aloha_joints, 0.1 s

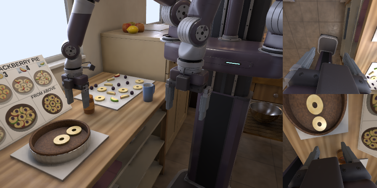R joints 37 50 23 84 -1 23 -48, 398 -447 120, 0 -1 -100, 19 -98 1, 72. L joints -33 24 30 105 0 21 33, 350 2 213, 0 0 -100, 0 -100 0, 94. Torso joints 841. Base. Camera 849 201 502, -74 -53 -42, -59 81 0
[-0.572, 0.416, 0.516, 1.837, 0.002, 0.372, 0.569, 1.00, 0.649, 0.870, 0.408, 1.458, -0.011, 0.398, -0.831, 0.77, 0.841, 0.000, 0.000, 0.000]

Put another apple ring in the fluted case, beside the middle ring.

[-0.571, 0.416, 0.516, 1.837, 0.001, 0.371, 0.569, 1.00, 0.773, 0.827, 0.441, 1.517, -0.013, 0.349, -0.966, 0.77, 0.841, 0.000, 0.000, 0.000]
